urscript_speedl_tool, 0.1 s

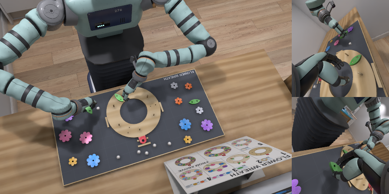R -213 1051 410, 0 100 0, 76 0 65, 18, tips 13 23 104, 20 54 105, 5 54 106. L -26 1046 483, 1 100 0, 62 0 78, 32, tips 13 -17 104, 20 -62 105, 5 -61 105. Base. Camera 1128, 4 91 41, 100 -5 0

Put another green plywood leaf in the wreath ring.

speedl(in_tool([-0.138, 0.078, -0.009, 0.02, 0.01, 0.62]), a=5) # right
rq_move(245) # right
set_thumb([0.000, 0.000, 0.000]) # right
set_index([0.000, 0.000, 0.000]) # right
set_middle([0.000, 0.000, 0.000]) # right
speedl(in_tool([-0.209, 0.128, 0.008, 0.00, 0.02, -0.60]), a=5) # left
rq_move(154) # left
set_thumb([0.000, 0.000, 0.000]) # left
set_index([0.000, 0.000, 0.000]) # left
set_middle([0.000, 0.000, 0.000]) # left
set_base([0.000, 0.000, 0.00])
